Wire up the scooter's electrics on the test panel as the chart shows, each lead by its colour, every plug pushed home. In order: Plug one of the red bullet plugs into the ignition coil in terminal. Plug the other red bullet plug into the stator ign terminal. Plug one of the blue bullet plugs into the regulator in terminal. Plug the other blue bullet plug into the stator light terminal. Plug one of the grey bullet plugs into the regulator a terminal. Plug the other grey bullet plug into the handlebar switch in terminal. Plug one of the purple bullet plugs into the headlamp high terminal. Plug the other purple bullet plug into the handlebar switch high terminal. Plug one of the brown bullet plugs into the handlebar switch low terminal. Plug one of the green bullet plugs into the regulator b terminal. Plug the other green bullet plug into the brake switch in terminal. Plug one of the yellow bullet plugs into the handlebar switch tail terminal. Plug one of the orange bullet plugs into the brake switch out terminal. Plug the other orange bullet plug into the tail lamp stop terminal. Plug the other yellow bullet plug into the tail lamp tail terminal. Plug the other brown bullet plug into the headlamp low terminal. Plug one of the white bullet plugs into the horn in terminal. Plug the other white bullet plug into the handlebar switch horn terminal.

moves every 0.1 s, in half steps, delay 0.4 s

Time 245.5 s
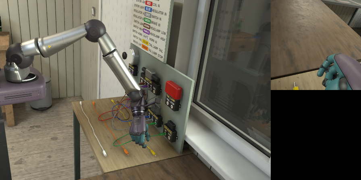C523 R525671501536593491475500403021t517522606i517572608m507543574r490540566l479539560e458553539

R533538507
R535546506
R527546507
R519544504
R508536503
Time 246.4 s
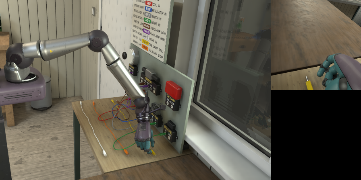C523 R531680502536593490474500403021t517522606i517572608m507543574r490540566l479539560e462565538

hold
Rt500505500i500495500
hold
hold
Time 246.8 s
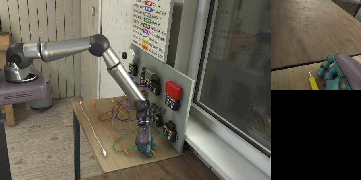C523 R532684502536593490475500403021t517522606i517572607m507543574r490540566l479539560e462569538

Ri501495500
Rt500502500
Rt500502500i501495500
Rt500503500i500495500
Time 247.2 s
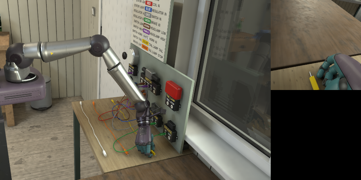C523 R532684502536593491475500403015t517525606i517567607m507543574r490540566l479539560e462569538

Rt500504500i500495500
Rt499499500i500495500
Rt500501500i500499500
Rt500504499i500497498m500500498r500501498l500501498
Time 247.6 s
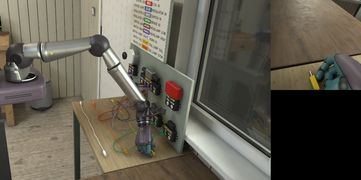C523 R532684502536593491475500403010t518527606i518562608m507543574r490540566l479539560e462569538

Rm500500497r500500497l501500497
R498498500t500504499m500500497r500500497l501500497
R498490500t500503499i500497499m500500497r500500497l501500498
R498482500t500501500i500498500m500500497r500500497l500500498
